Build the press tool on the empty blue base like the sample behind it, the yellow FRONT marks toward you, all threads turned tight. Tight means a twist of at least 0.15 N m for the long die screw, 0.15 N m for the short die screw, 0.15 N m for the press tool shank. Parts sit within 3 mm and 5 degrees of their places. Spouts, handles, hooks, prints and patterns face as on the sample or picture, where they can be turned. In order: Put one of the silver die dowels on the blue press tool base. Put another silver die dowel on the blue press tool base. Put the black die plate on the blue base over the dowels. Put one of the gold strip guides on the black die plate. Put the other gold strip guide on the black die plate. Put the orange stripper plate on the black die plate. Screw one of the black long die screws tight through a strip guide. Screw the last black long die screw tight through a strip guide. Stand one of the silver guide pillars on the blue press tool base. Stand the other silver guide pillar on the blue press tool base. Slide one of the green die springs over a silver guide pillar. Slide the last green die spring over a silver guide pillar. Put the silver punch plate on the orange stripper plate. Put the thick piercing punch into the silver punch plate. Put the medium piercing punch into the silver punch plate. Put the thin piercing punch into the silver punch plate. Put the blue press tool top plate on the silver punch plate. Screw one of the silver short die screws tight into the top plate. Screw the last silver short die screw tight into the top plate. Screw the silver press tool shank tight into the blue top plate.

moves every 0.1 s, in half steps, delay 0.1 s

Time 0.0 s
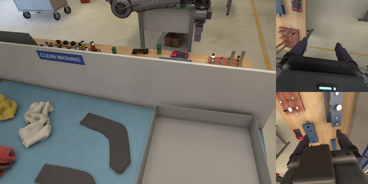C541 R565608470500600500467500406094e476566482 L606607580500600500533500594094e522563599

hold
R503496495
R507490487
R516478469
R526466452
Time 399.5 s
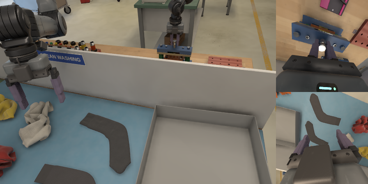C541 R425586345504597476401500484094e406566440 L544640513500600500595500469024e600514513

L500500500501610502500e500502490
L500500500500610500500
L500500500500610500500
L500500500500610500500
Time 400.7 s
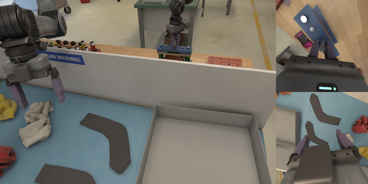C541 R425586345504597476401500484094e406566440 L544640513500600500406500467024e600515511

L500500500500608500500
L500500500500608500500
L500500500500610500500
L500500500500604500510
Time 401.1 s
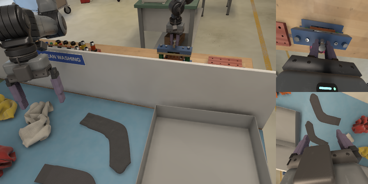C541 R425586345504597476401500484094e406566440 L543640513500600500412500547024e600515510

L500500500500580500506
L500500500500552500500
L500500500500524500500
hold
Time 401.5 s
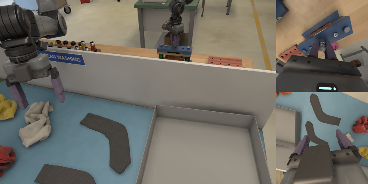C541 R425586345504597476401500484094e406566440 L543640513500600500455500589024e600515510

hold
L500500500500500500500
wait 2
L500500500500484500500
L500498500500462500500
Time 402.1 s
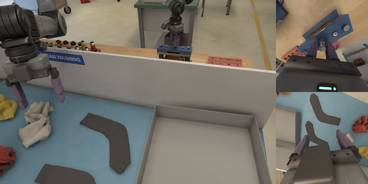C541 R425586345504597476401500484094e406566440 L543640513500600500456500590030e600515510

L501498502500432500500
L500500500500406500500e499502498
L500500500500394500500
L499500498500392500500
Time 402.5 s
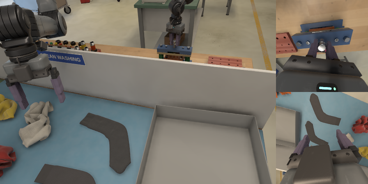C541 R425586345504597476401500484094e406566440 L543640513500600500414500552030e600515510

L501500502502392499500
L500500500500392500500
L500500500499390498500
L501500502500390500500
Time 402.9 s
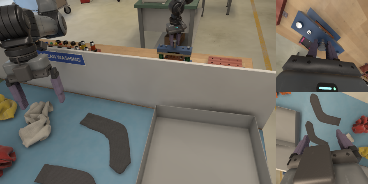C541 R425586345504597476401500484094e406566440 L543640513500600500404500472030e600515511

L499500498500392500500
L502500499500392500500
L500500500500392500500e500500497
L500500500500392500500
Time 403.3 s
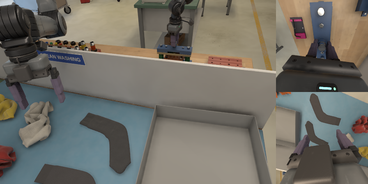C541 R425586345504597476401500484094e406566440 L544640513500600500456500410030e600514512

L499500498500392500500
L501500502500392500500
L502500499500392500500
L500500500500392500500
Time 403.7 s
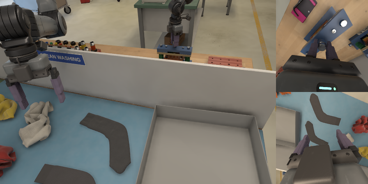C541 R425586345504597476401500484094e406566440 L544640513500600500536500407030e600514512

L500500500500392500500
L500500500500392500500
L500500500500392500500
L500500500500392500500
